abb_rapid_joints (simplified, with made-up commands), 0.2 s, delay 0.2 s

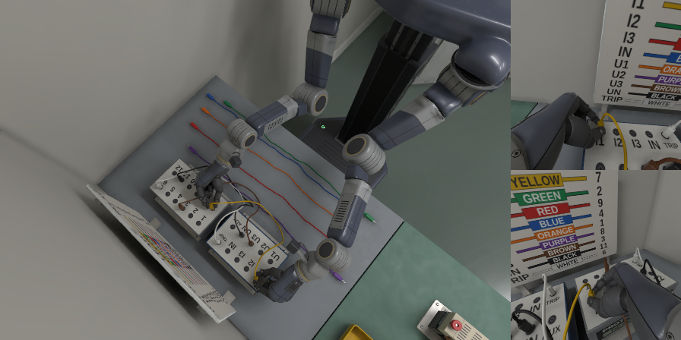R joints -26 42 32 73 -13 -51 45, 710 -113 104, 48 51 -72, 77 -63 7, 0, tips 17 39 124, 16 58 126, 6 45 63, -10 43 55, -23 42 50. L joints -13 62 50 44 1 -51 -1, 773 139 102, 28 -63 -72, -94 -33 -8, 0, tips 19 -38 124, 16 -57 126, 6 -45 63, -10 -43 56, -22 -42 50. Torso joints 616. Base. Camera 765 183 1082, -22 -26 -94, -68 73 -5
T_ROB_R: MoveAbsJ [-26.1,41.5,31.7,72.9,-13.3,-51.2,45.5], v10, fine, tool0;
T_ROB_R: g_MoveTo 0.0;
T_ROB_R: Set_thumb [17.3,38.5,124.0];
T_ROB_R: Set_index [16.0,58.4,125.7];
T_ROB_R: Set_middle [6.5,44.9,62.7];
T_ROB_R: Set_ring [-10.4,43.2,55.4];
T_ROB_R: Set_little [-22.6,41.7,50.3];
T_ROB_L: MoveAbsJ [-13.5,61.8,50.2,43.6,1.4,-51.4,-0.8], v10, fine, tool0;
T_ROB_L: g_MoveTo 0.0;
T_ROB_L: Set_thumb [19.1,-37.8,124.0];
T_ROB_L: Set_index [16.3,-57.4,125.9];
T_ROB_L: Set_middle [6.4,-45.2,62.8];
T_ROB_L: Set_ring [-10.2,-43.0,55.5];
T_ROB_L: Set_little [-22.4,-41.5,50.3];
Set_torso [616.0];
Set_base [0.0,0.0,0.0];

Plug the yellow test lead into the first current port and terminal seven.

T_ROB_R: MoveAbsJ [-25.7,41.5,31.6,70.9,-13.2,-50.4,44.9], v50, fine, tool0;
T_ROB_R: g_MoveTo 0.5;
T_ROB_R: Set_thumb [20.6,75.1,104.1];
T_ROB_R: Set_index [24.1,21.5,103.8];
T_ROB_R: Set_middle [6.4,44.9,62.8];
T_ROB_R: Set_ring [-10.1,42.6,55.6];
T_ROB_R: Set_little [-22.2,41.6,50.3];
T_ROB_L: MoveAbsJ [-13.0,61.8,50.1,41.6,1.0,-50.6,-1.1], v50, fine, tool0;
T_ROB_L: g_MoveTo 0.2;
T_ROB_L: Set_thumb [21.6,-73.9,104.0];
T_ROB_L: Set_index [23.7,-20.0,104.4];
T_ROB_L: Set_ring [-10.3,-43.1,55.3];
T_ROB_L: Set_little [-22.0,-41.4,50.4];
Set_torso [614.6];
Set_base [0.1,0.0,0.0];
